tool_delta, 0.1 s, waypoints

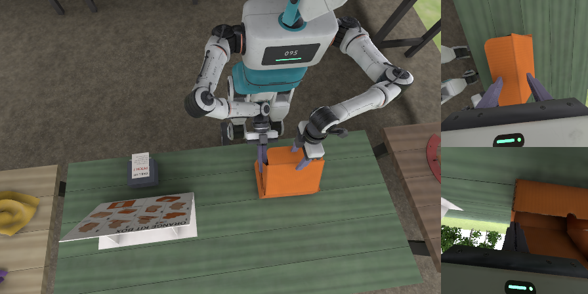R 195 947 254, 8 52 -85, 100 -2 8, 2. L 308 830 266, 1 99 -14, 9 -14 -99, 68. Base. Camera 1053, 1 94 35, 100 -1 0

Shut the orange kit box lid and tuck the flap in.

R500500499500501500498 L500500518507500500501
